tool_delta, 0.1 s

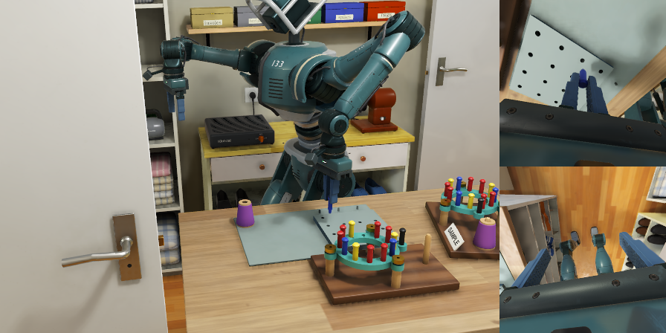R -258 433 1652, 0 100 0, -40 0 92, 110. L 205 570 1241, 0 100 0, -48 0 88, 14. Base. Camera 673, -1 36 93, 100 3 0

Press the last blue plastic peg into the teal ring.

R500500500 L511444485500500509486
